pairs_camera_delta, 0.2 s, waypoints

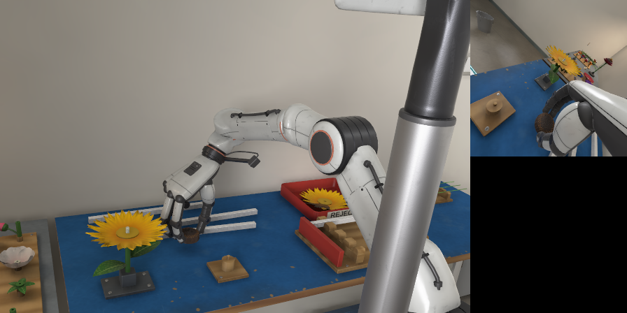R -119 192 1188, -8 93 36, -77 17 -62, 45, tips 22 31 176, 34 97 178, 9 98 178, -14 58 84, -30 58 76. Base. Camera 659, 8 -93 -35

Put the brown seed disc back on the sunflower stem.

position x=+0 y=+0 z=+0 rotation rx=-0.1 ry=+0.0 rz=+0.0 grip=-15 thumb thumb_x=+2 thumb_y=+25 thumb_z=-6 index index_x=-1 index_y=-12 index_z=-2 middle middle_x=-1 middle_y=-11 middle_z=-4 ring ring_x=-1 ring_y=+1 ring_z=-3 little little_x=+0 little_y=+1 little_z=-2 | base forward=+0 left=+0 turn_left=+0.0
